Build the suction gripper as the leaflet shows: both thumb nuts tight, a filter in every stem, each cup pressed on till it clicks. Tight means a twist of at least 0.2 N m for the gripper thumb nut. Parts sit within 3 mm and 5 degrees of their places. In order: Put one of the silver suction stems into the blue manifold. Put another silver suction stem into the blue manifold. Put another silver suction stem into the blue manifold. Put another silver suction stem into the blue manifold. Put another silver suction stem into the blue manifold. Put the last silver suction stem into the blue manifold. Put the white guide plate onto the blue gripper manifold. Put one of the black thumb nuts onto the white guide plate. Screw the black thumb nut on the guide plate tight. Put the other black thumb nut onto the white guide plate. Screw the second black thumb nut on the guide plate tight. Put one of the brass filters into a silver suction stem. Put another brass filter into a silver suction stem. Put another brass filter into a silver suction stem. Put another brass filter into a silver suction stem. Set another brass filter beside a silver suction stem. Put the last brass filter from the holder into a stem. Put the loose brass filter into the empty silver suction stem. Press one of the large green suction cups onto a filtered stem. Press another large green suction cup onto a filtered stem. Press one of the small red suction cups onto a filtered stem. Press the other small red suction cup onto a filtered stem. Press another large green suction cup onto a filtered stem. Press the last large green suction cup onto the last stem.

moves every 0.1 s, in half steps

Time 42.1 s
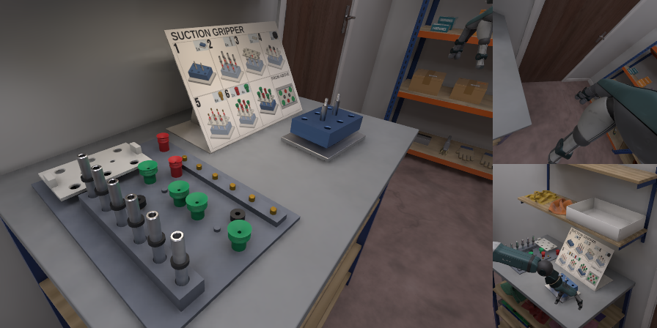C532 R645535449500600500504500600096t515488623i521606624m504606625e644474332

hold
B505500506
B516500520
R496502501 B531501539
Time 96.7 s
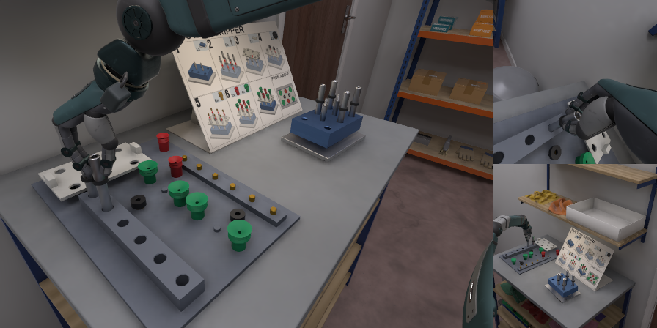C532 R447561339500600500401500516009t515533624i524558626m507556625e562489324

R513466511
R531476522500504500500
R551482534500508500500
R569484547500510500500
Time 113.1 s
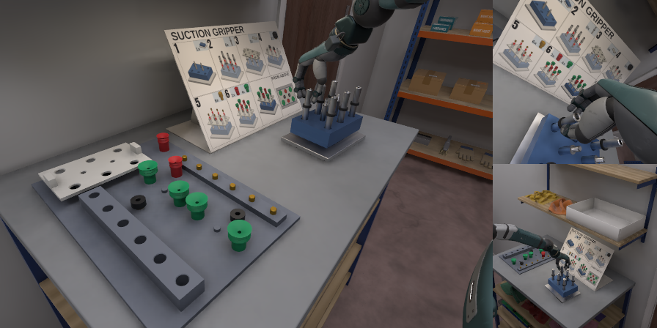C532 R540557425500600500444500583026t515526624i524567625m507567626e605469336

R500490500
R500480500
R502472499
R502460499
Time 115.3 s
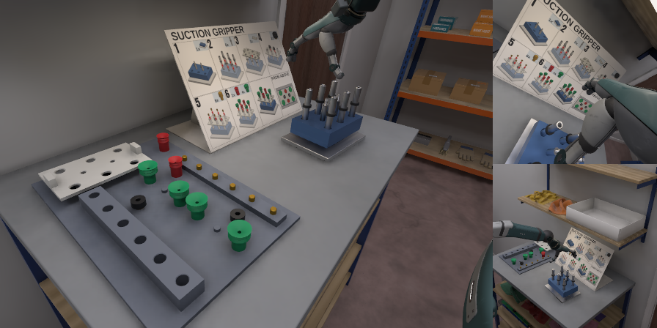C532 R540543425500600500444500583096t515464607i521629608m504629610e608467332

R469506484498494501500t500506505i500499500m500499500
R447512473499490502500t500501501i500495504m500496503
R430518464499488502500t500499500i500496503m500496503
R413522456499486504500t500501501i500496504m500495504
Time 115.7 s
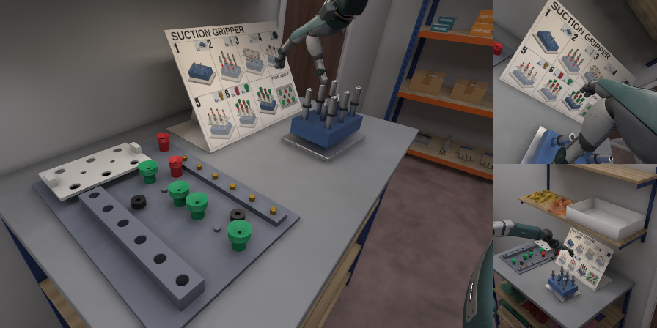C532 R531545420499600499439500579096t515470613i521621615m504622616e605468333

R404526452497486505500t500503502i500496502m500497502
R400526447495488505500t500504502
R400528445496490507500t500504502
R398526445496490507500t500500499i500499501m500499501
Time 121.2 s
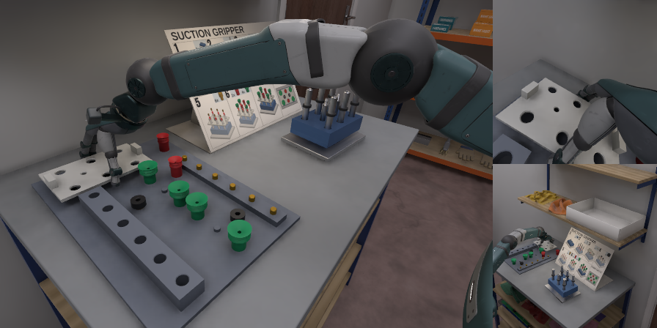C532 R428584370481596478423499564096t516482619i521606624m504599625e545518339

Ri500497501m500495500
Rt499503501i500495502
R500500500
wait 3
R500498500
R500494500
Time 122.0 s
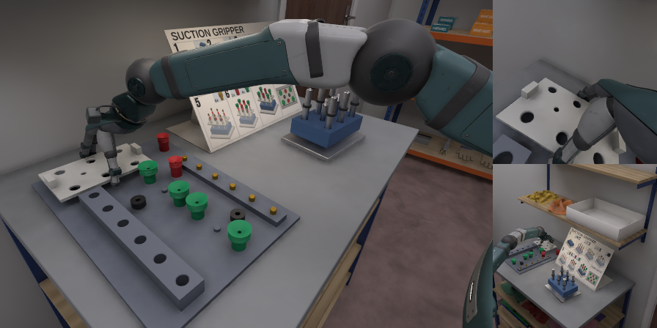C532 R428584370481596477423500564096t515482620i521607624m504599625e545518339

R500490500
R500488500
R500484500
R500480500
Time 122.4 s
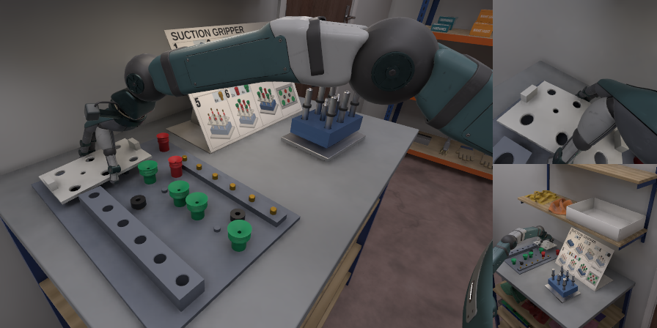C532 R428582370481596477423500564096t515482619i522606624m504599625e545518339

R502474501
R502476501
R500484500
R500494500
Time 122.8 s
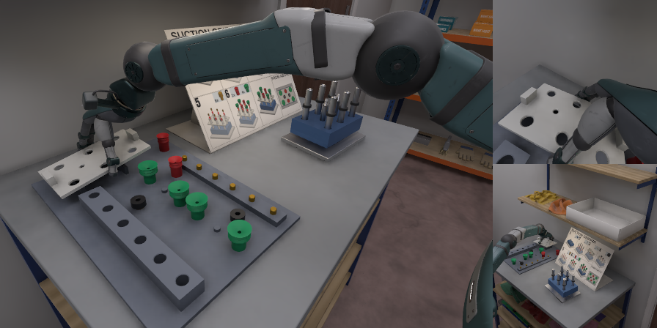C532 R428578370481596477423500564096t515482619i522606624m504598625e546516339

R500498500
hold
R502496499
R507490502
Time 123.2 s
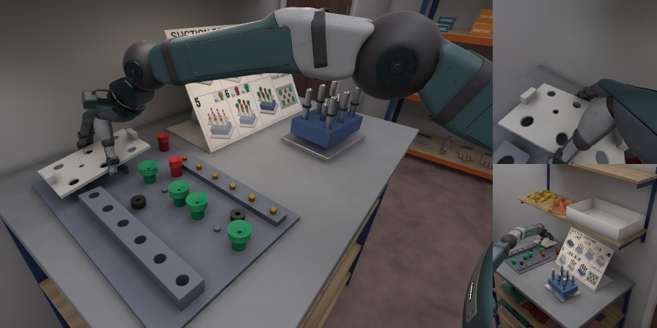C532 R428578370481596477423500564096t515482619i522606624m504598625e546516339

R517482508t499502500i499496501m500496501
R535476515502502499500
R554472522503502497500
R574468533505502496500
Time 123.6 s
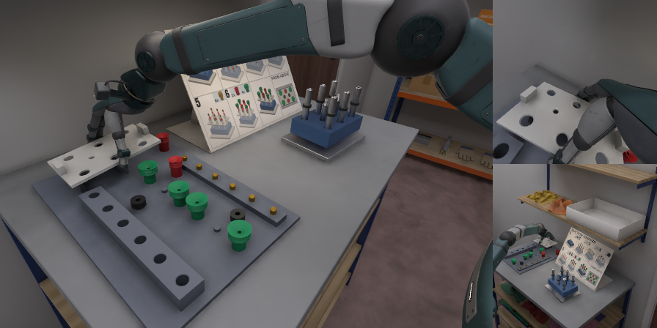C532 R435574373481596479423499564096t515481619i521605624m504598625e551507339

R588470540507500496500
R597470544507500496500
R602470544509500495500
R602470546509500493500
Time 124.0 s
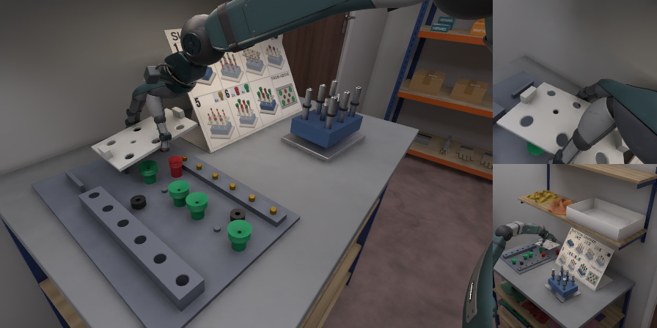C532 R451569380483597483424497565096t515481619i521604624m504598625e564491340

R600470545510498493500
R598468545512498490500
R600468547512496490500
R600466547514496490500
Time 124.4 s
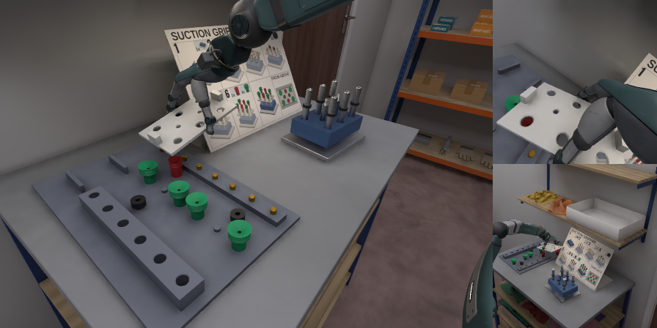C532 R475562391488599492423495563096t515481619i521604624m504598625e578480339

R598466547513494488500
R598466547513494488500
R599468549513494488500
R599468549513496488500
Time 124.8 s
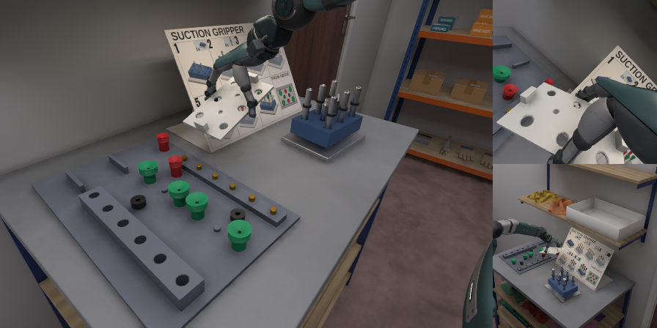C532 R495555400495600502420495560096t515481619i521604624m504598625e590473336

R599468549513496488500
R601470549511498487500
R601470551511500487500
R601468551509502489500
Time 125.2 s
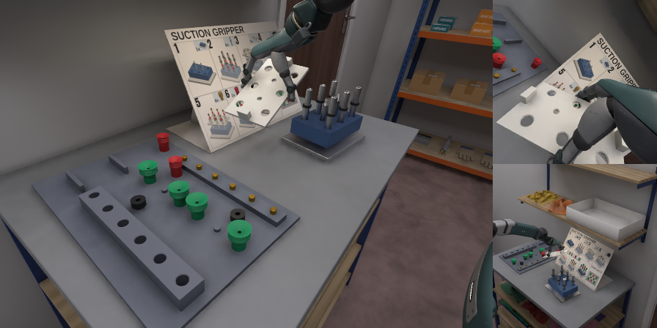C532 R513550408502600510419496558096t515481619i521604624m504598626e600469333

R601468551507506490500
R601468551507508490500
R601470551506508490500
R599468549506510492500
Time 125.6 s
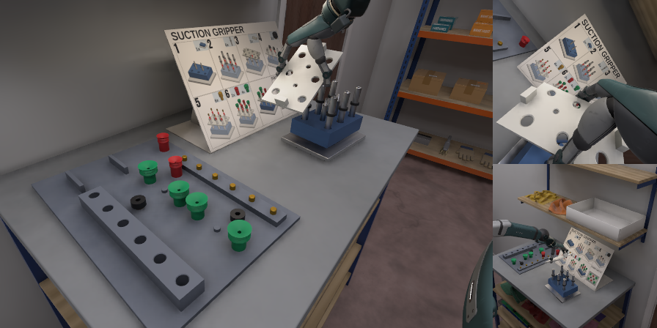C532 R535543419510598515421498562096t515481619i521604624m504598626e608467329

R594468548504512493500
R580474542502512493500
R563480534503510495500t500504501i500499500
R546488525
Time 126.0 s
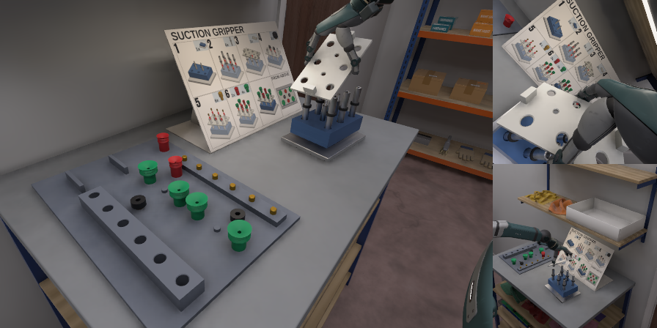C532 R551538427514598517426499568096t515481619i521605624m504598625e612466327

R534492518501504498500
hold
R508498506
hold
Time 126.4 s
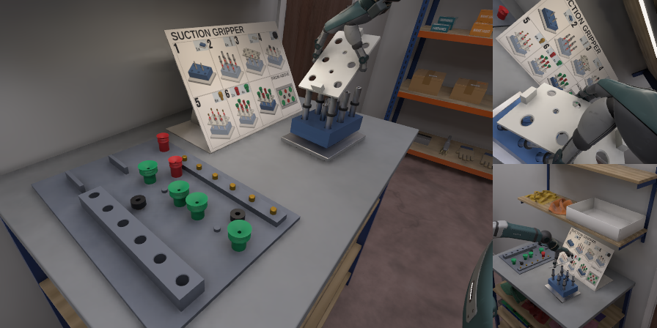C532 R556537429516597517428500569096t515482619i521605624m504598626e613466327

hold
hold
R500498500500500500500
R500504500
R500512500502500499500
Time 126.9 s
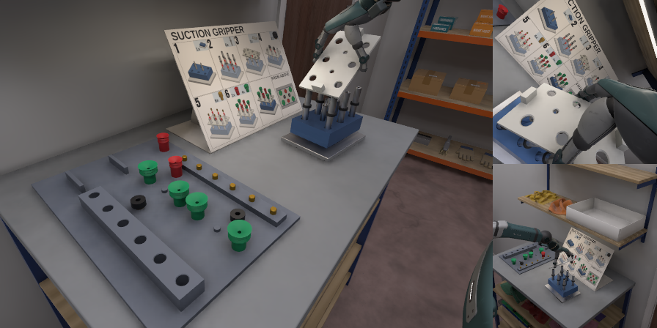C532 R556538429516597517428500569096t515482619i521605624m504598626e613466328

R502520501
R508520506
R511520509502502499500
R509522510501504502500
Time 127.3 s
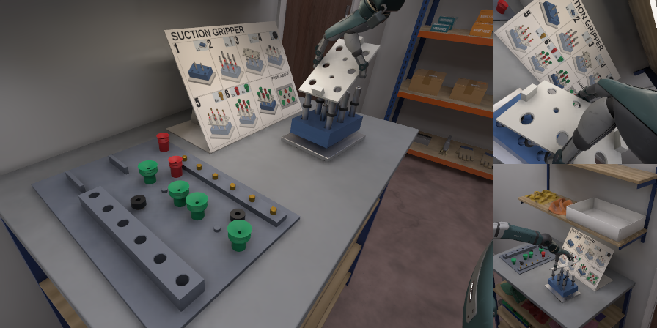C532 R557542430516597518428499569096t515482619i521605624m504598626e613466329

R508522508
R508524508500502500500
R508524508
R508524508500502500500
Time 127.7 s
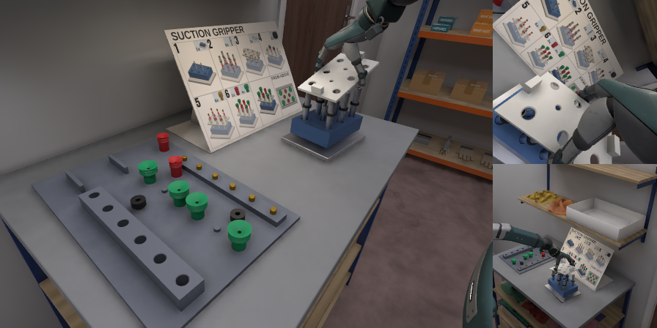C532 R558547432516597518429499571096t515482619i521605624m504598626e612467331

R508524506
R505524503
R502520501
R502510501t498503501i500496502
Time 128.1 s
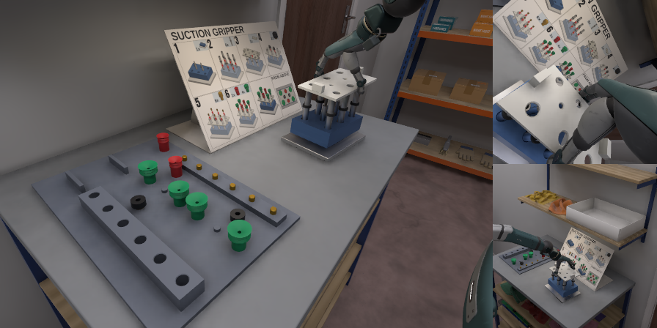C532 R559551432516597517430499571096t515482619i521606623m504598626e611467332

R502498501502500499500
R502488501
R501486502
R501490502
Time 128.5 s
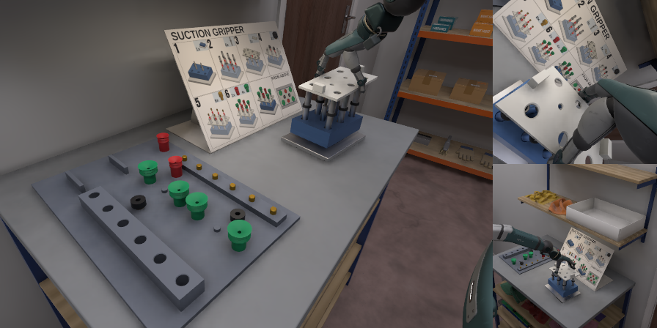C532 R559550433516597518430499571096t515481618i521608623m504598626e611467332

hold
hold
hold
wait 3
R498498499498500499500
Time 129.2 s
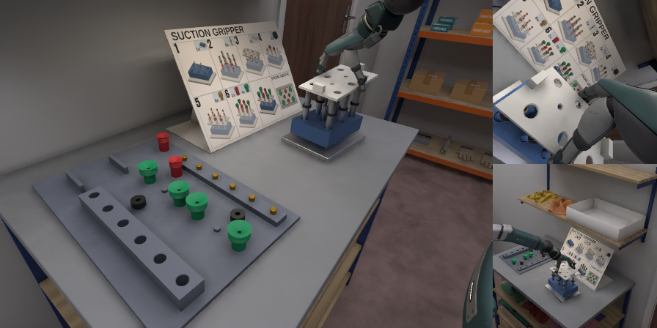C532 R559550433516597518430499571096t514481618i521608623m504598626e611467332

R495498497495500497500t500504502m500498500
R492496494493498496500
R490494493493496496500
R490494493493496496500
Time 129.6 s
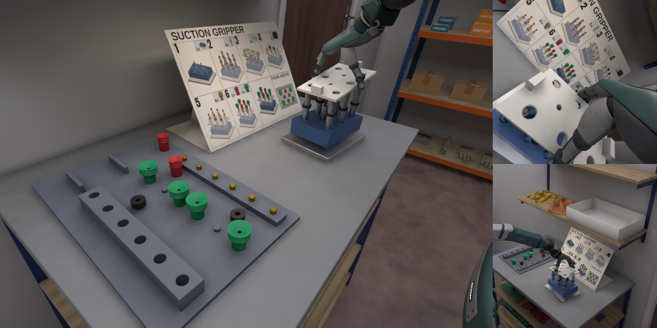C532 R558549431519597513428504570096t515480619i521608623m504598626e611467333

R492496494493498496500
R497502497
R499510498
R500514500
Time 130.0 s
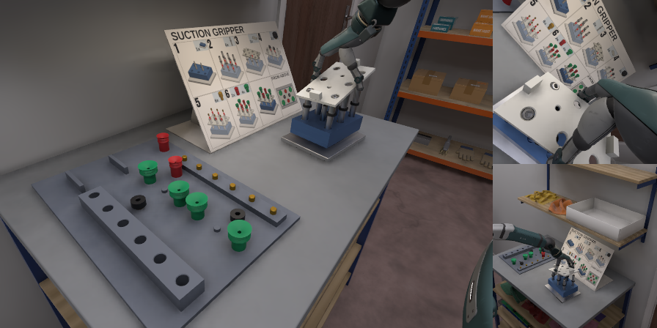C532 R557550431520597511428507569096t515481619i521607624m504598626e610468334

R500516500
R501516502
R502514499
R502514501
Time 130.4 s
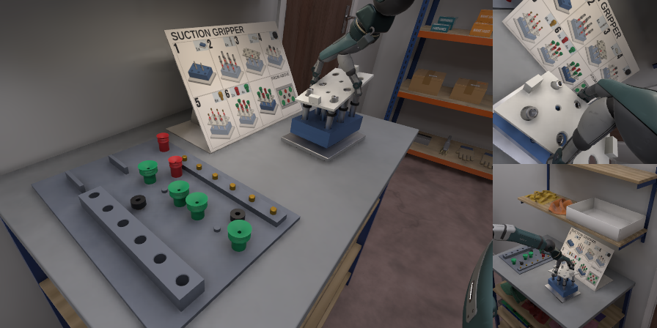C532 R557554431520597511428507569096t515481619i521607624m504598626e609468335

R502516501
R501516502
R500516500
R502516499
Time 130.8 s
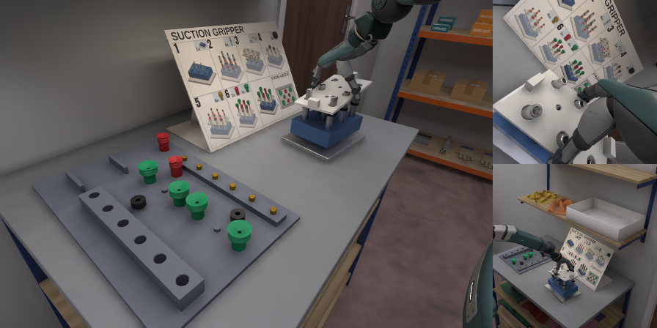C532 R557557431520597511428507569096t516481619i521607624m504598626e609468336

R502516499
R500516500
R500516500
R500520500
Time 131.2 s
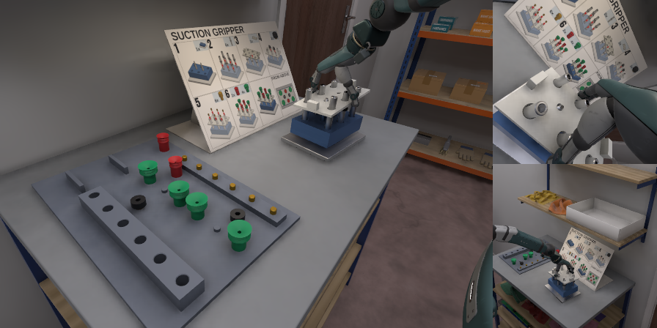C532 R557561431520597511428507569096t515480619i521607624m504599626e608469337

R502522499
R502516499
hold
R502504501
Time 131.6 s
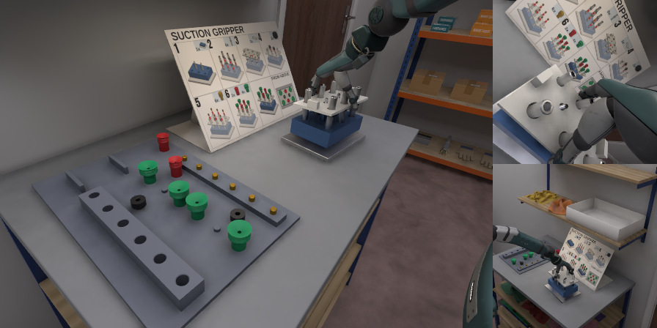C532 R557563431520597511428507569096t514481619i520608623m505600626e607469338

Ri502493502m499495500
R500500500
hold
hold
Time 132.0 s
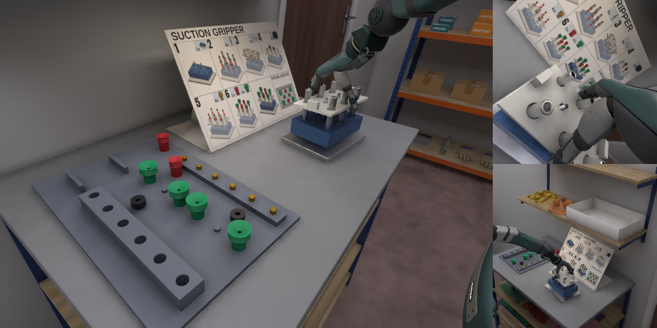C532 R557563430520597511428507569096t514481619i521606624m504599626e607469338

hold
R500500500
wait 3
Rt501504501
Rt500502501i500498501m500498500
R501502502t500499500i500501500m500501500
Rt500497499i500502499m500503500
R502502501t505495497i500503497m500505500
Rt505492495i501511493m500515494
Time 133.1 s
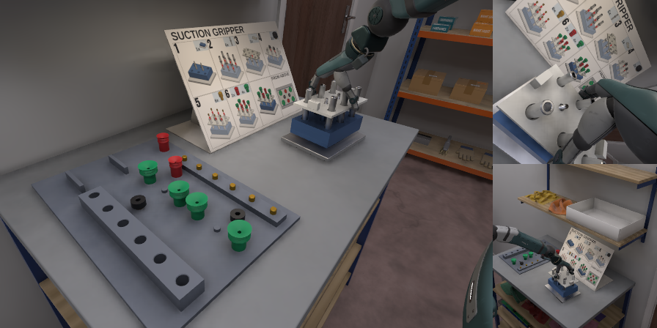C532 R557563431520597511428507569096t515477618i521608623m504602626e607469338

Rt504493494i501509494m500515493
Rt499494494m500512493
Rt495497496i500502499
R499498502t493500498
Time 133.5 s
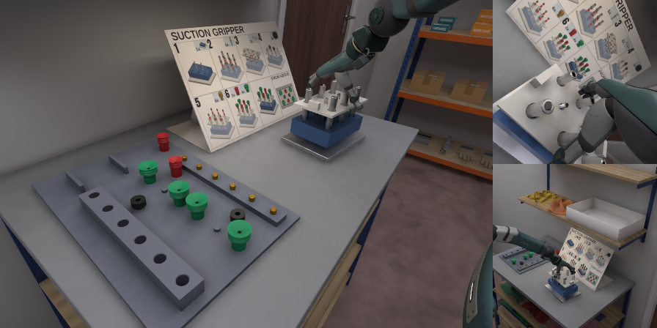C532 R557563430520597511428507569096t519467610i521617617m504617619e608469338

R497494503
R496486501t494504502
R496476499t497504502
R498462499t498504502
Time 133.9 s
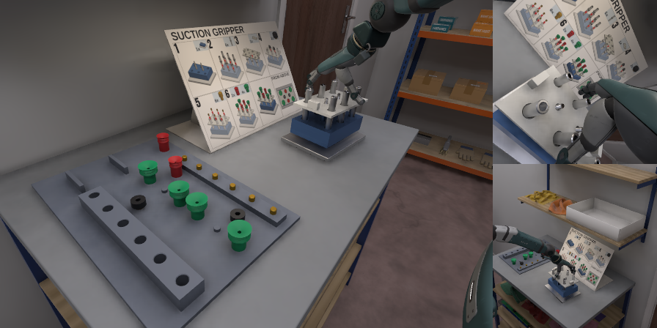C532 R557560431520597511428507569096t512469610i521618617m504618618e608469337

R499448498t502504503
R500442500t503504505
R500446500
R500462500
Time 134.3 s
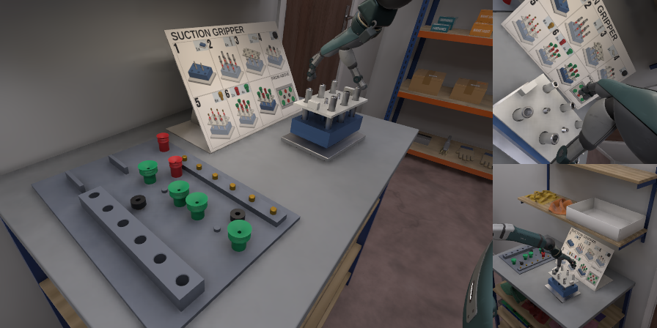C532 R557549431520597511428507569096t514474615i521618617m504618618e610468334

hold
Rt501501500
hold
hold
Ri500499501m500498501
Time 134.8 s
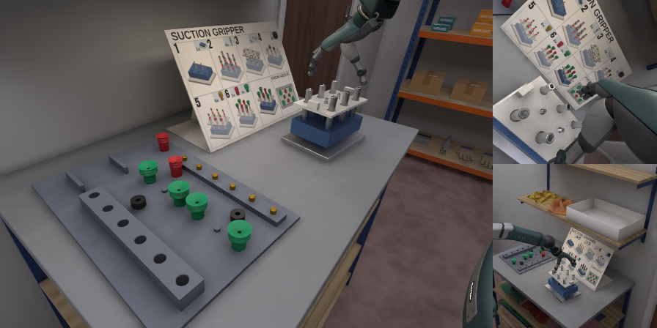C532 R557547431520597511428507569096t516476616i521618617m504618618e610467333

Rt500503502i498496503m500484502
Rt502506504i496492505m501445490
Rt501510506i495490505m502432466
Rt502510505i496491504m502448460
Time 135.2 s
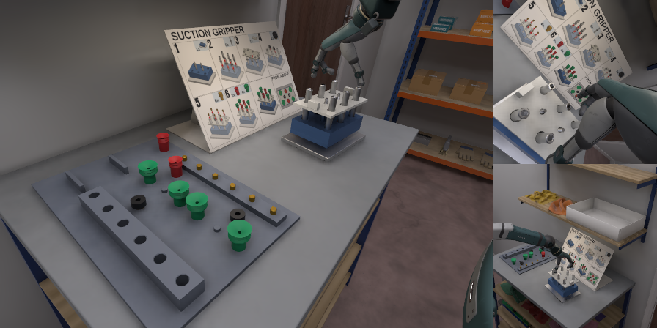C532 R557547431520597511428507569085t517483621i517609622m505555599e610467333

Rm502477467
Rt498503501m501494485
Rm500498493
hold
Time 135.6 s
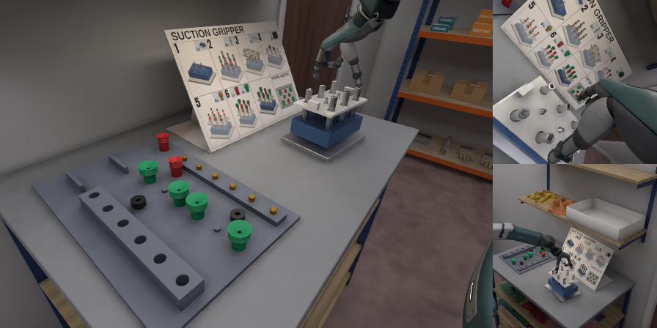C532 R557547431520597511428507569072t515488623i515606623m506543575e610467333

hold
Rm500500499
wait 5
R498498499t500502501i500498501
R490496488500498500500t500518502i500481502
R482494474500496500500i500482502
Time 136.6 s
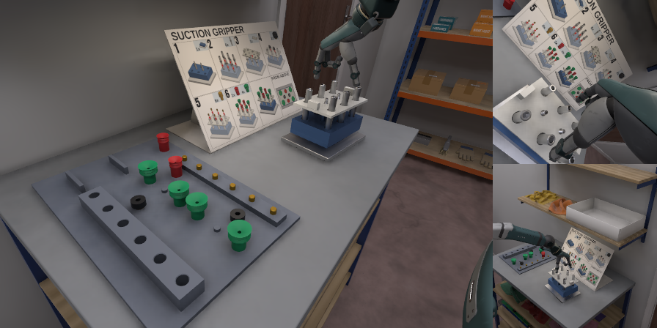C532 R556547430520597511428507569066t515491624i515601625m506543574e610467333

R471496454499492502500
R460498438499490502500t500510500i500490500
R449502423499486502500t500511500i500490500
R443506414497486505500t500504500i500497500m500500499
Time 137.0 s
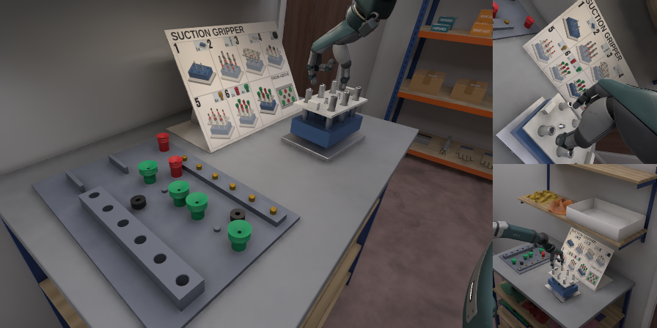C532 R548547416517598512422506562035t515512625i515580626m506543574e612466327

R441514408497486505500t500503500i500498500m501500500
R441522408495486505500t500502500i500497500m500500501
R441528408495486505500m500500501
R441534408494488508500t500503500
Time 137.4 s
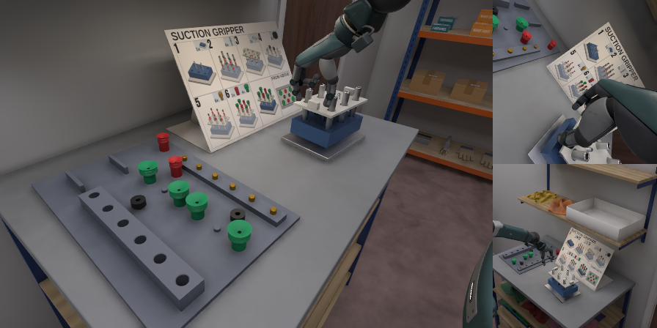C532 R536551398512599511416504554032t515514625i515578626m506543575e614465322

R442538410494490508500i500496499m500500499
R444538410494490508500t500507499i500493499m500500497
R443538408492490508500t500501500i500501500m500500499
R441538408492488508500m500500501
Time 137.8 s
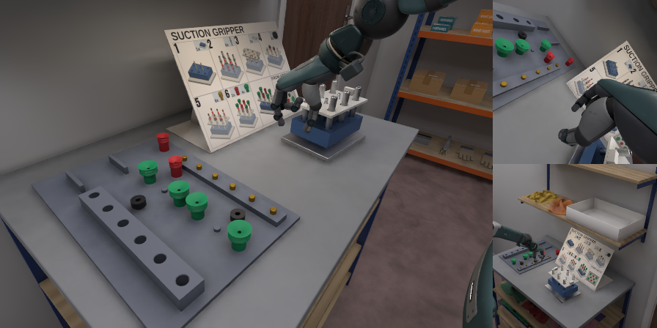C532 R525559380506600507412502548026t515518624i515575625m506543573e613465320

R441536408491488507500
R441534406493486506500t500499500
R443532406493484506500
R443530406493484504500
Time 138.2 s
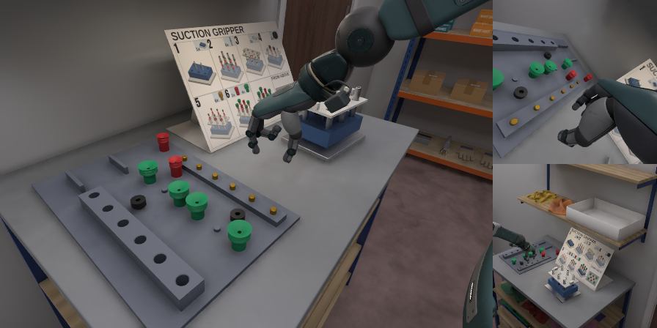C532 R514566363502600504408501538029t515516625i515578626m506543574e609466320

R443532408493484504500
R444532412495484504500
R454530426497486503500
R464526439497490503500
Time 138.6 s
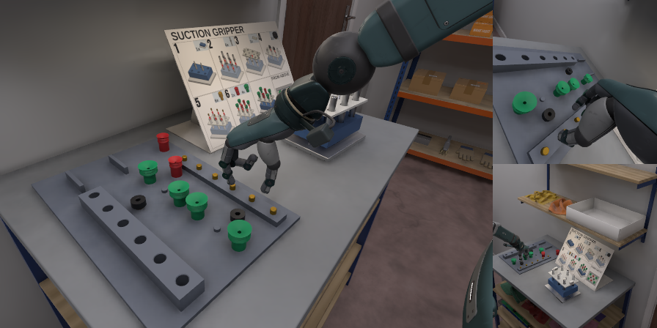C532 R504572347501600501404500529030t515516625i515578626m506543575e601467321

R476522459496494501500
R485520475498496501500
R492512488
hold
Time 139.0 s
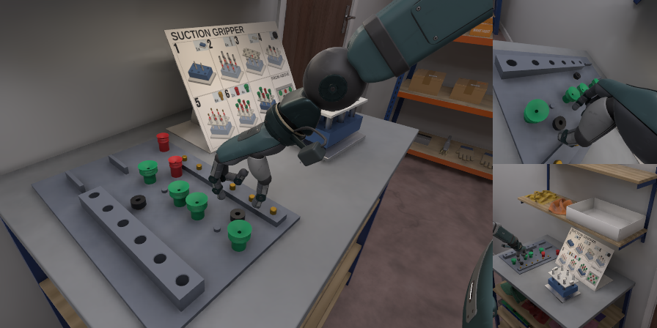C532 R502575343500600500403500526029t515516625i515578626m506543575e597468321

hold
hold
R500510500t500506500i499495500
R500522500
R500534500t500506500i500495500
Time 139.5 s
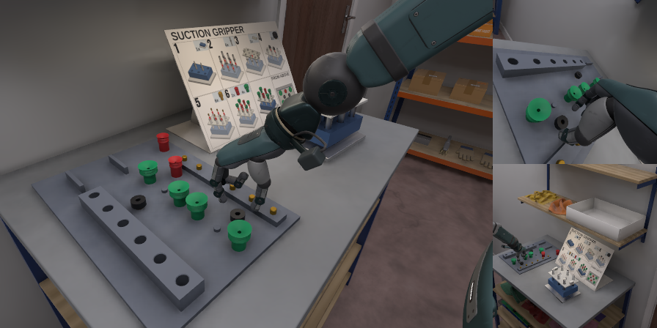C532 R502578343500600500403500526024t515520625i515574626m506543574e596469321

R500536500t500505500i500494500
R500530500t500505500i500494500
R500520500t500505500i500494500
R500510500t500505500i500494500
